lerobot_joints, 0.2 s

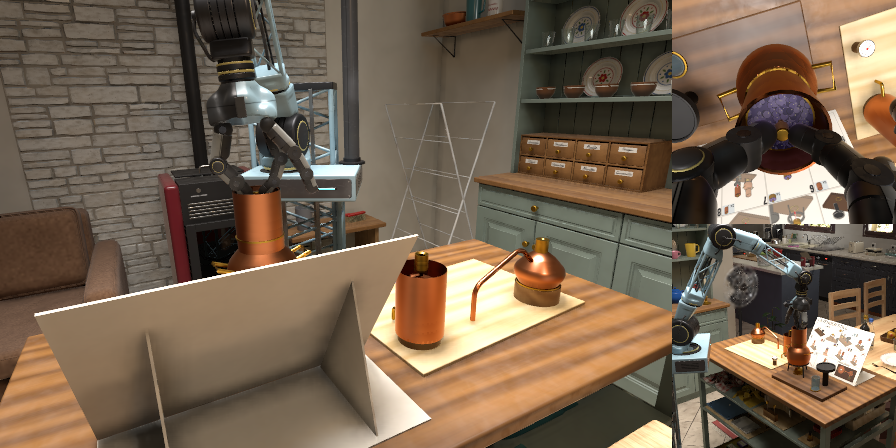R joints 10 20 22 105 -3 57 -95, 658 98 296, -3 8 -100, -30 95 8, 8, tips 0 -18 175, 30 97 176, 0 13 177, -30 95 176. Torso joints 579. Camera 1348 331 436, -95 -13 -28, -12 99 -3
{"j1.pos": 10.4, "j2.pos": 20.3, "j3.pos": 21.7, "j4.pos": 105.2, "j5.pos": -3.4, "j6.pos": 56.6, "j7.pos": -95.4, "grip.pos": 6, "thumb_x.pos": 0.0, "thumb_y.pos": -18.3, "thumb_z.pos": 175.4, "index_x.pos": 30.3, "index_y.pos": 96.6, "index_z.pos": 176.0, "middle_x.pos": 0.0, "middle_y.pos": 13.4, "middle_z.pos": 177.3, "ring_x.pos": -30.3, "ring_y.pos": 95.0, "ring_z.pos": 175.9, "t1.pos": 579.3}

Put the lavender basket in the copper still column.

{"j1.pos": 10.4, "j2.pos": 20.3, "j3.pos": 21.7, "j4.pos": 105.2, "j5.pos": -3.4, "j6.pos": 56.5, "j7.pos": -95.4, "grip.pos": 0, "thumb_x.pos": 0.0, "thumb_y.pos": -11.5, "thumb_z.pos": 173.1, "index_x.pos": 30.3, "index_y.pos": 96.3, "index_z.pos": 176.1, "middle_x.pos": 0.0, "middle_y.pos": 6.4, "middle_z.pos": 174.3, "ring_x.pos": -30.3, "ring_y.pos": 94.7, "ring_z.pos": 176.0, "t1.pos": 579.3}
